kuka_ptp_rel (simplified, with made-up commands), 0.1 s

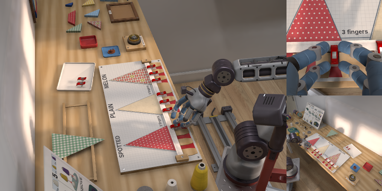R joints -16 -36 136 12 46 68, 581 120 58, 49 30 -81, 53 -85 0, 13, tips 18 -15 147, 18 14 147, -18 14 147, -18 -14 147. Torso joints 91. Base. Camera 364 1131 1074, 25 -71 -66, -94 -34 1

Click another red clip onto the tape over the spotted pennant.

PTP_REL {A1 0.40, A2 -0.33, A3 0.21, A4 0.27, A5 0.21, A6 -0.49}
GRIP(12.8)
